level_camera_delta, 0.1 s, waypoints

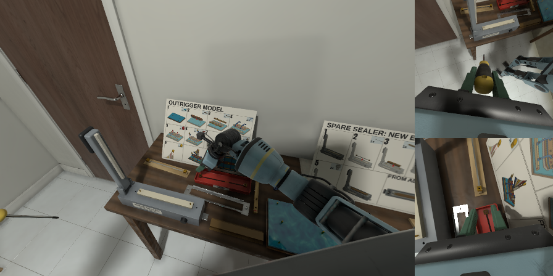R -29 562 463, -49 86 16, 30 0 95, 31. L -436 289 131, 33 88 34, 71 0 -71, 33. Base. Head -10 41. Camera 642, 0 66 75, 100 0 0

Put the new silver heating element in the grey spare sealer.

R437508516501503502499 L499500500500500500467 B500500500 E497496
